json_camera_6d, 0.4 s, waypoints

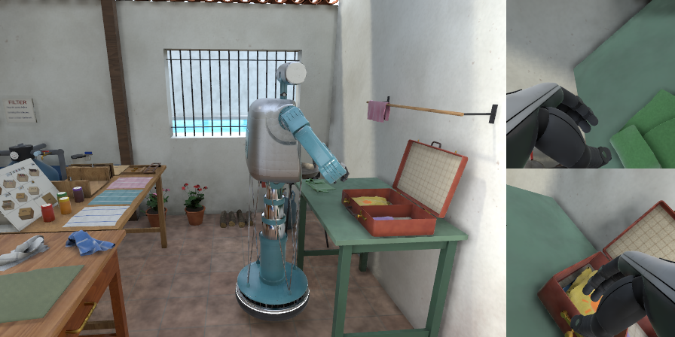R 475 65 1655, 13 94 32, 93 -23 29, 32, tips 15 23 124, 21 70 125, 4 71 125. L 456 -20 2076, 0 96 28, -97 7 -24, 34, tips 15 -22 125, 21 -72 125, 4 -71 125. Base. Camera 682, 0 -96 -27
{"right": {"position": [0.475, 0.065, 1.655], "rotation": [-0.346, -0.257, 0.902, 0.929, -0.228, 0.291], "gripper": 0.032, "thumb": [0.015, 0.023, 0.124], "index": [0.021, 0.070, 0.125], "middle": [0.004, 0.071, 0.125]}, "left": {"position": [0.456, -0.020, 2.076], "rotation": [0.248, 0.271, -0.930, -0.969, 0.069, -0.238], "gripper": 0.034, "thumb": [0.015, -0.022, 0.125], "index": [0.021, -0.072, 0.125], "middle": [0.004, -0.071, 0.125]}, "base": [0.000, 0.000, 0.000]}

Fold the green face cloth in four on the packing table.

{"right": {"position": [0.475, 0.065, 1.655], "rotation": [-0.346, -0.258, 0.902, 0.929, -0.227, 0.291], "gripper": 0.032, "thumb": [0.015, 0.023, 0.125], "index": [0.021, 0.070, 0.125], "middle": [0.004, 0.071, 0.125]}, "left": {"position": [0.468, -0.022, 2.072], "rotation": [-0.168, 0.274, -0.947, -0.986, -0.048, 0.161], "gripper": 0.034, "thumb": [0.015, -0.022, 0.125], "index": [0.021, -0.072, 0.125], "middle": [0.004, -0.071, 0.125]}, "base": [0.000, 0.000, 0.000]}
